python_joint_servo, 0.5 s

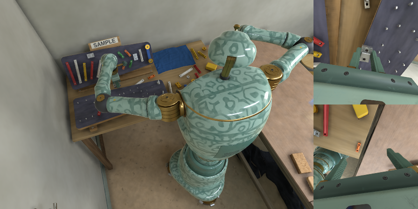R joints 97 73 -86 127 127 -111 57, 389 -311 175, 1 1 -100, 56 -83 0, 110. L joints 77 64 -70 86 116 -108 -31, 509 439 110, 0 -1 -100, -100 -8 0, 27. Torso joints 297. Base. Camera -364 397 1120, 53 -12 -84, -30 -95 -5
right.servo_j([1.696, 1.267, -1.509, 2.225, 2.210, -1.940, 0.991])
right.gripper.move(0.110)
left.servo_j([1.348, 1.125, -1.225, 1.496, 2.025, -1.889, -0.542])
left.gripper.move(0.027)
torso.move(0.297)
base.move(0.000, 0.000, 0.000)

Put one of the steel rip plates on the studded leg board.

right.servo_j([1.696, 1.267, -1.509, 2.224, 2.209, -1.940, 0.990])
left.servo_j([1.293, 1.167, -1.146, 1.198, 2.003, -1.855, -0.983])
left.gripper.move(0.000)
